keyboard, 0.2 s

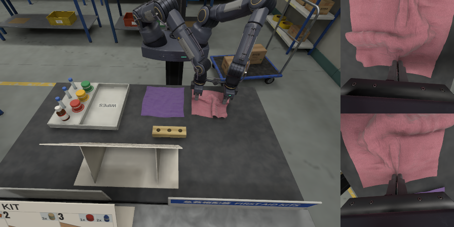R 165 714 706, 0 100 0, -19 0 -98, 2. L 326 714 675, 0 100 0, 19 0 98, 2. Base. Camera 747, 1 77 63, 100 -1 0

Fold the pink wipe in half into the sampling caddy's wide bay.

R> r12 z3 L> r12 w1 z3
